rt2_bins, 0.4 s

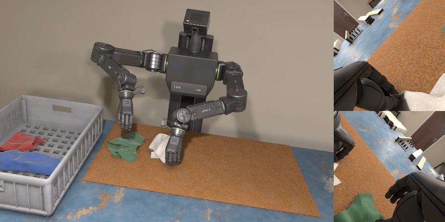R 579 -231 128, 4 1 -100, 97 26 4, 38, tips 13 14 105, 17 64 105, 3 64 106, -10 65 102, -23 67 92. L 636 -36 14, 0 0 -100, -99 14 0, 0, tips 12 -32 105, 18 -43 105, 3 -42 107, -11 -38 102, -23 -40 92. Base. Camera 1860 22 807, -91 -7 -41, -12 99 10

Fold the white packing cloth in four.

0 128 128 128 128 128 128 135 128 128 128 128 128 128 128 128 128 128 128 128 128 128 128 127 128 128 128 128 128 255 128 128 128 128 128 128 128 128 128 128 128 128 128 128 128 128 128 128
